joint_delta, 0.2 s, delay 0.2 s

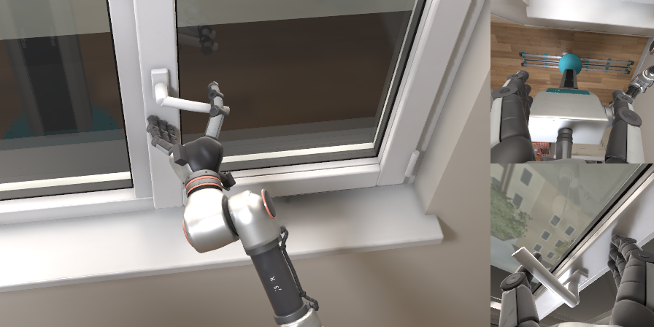R joints 16 46 6 122 -153 42 73, 645 -379 1360, 100 5 5, 0 75 -67, 108, tips 0 -59 147, 23 67 146, 0 67 146, -23 67 146. L joints 158 9 -112 75 -25 103 -30, 327 -9 1621, 1 0 -100, 0 -100 0, 126, tips 0 76 145, 23 -74 147, 0 -74 147, -23 -74 147. Torso joints 892. Camera -206 -311 2381, 57 -12 -81, -14 -99 4

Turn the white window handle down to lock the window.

R510493485478500486498511t500493501i500507500m500507500r500507500
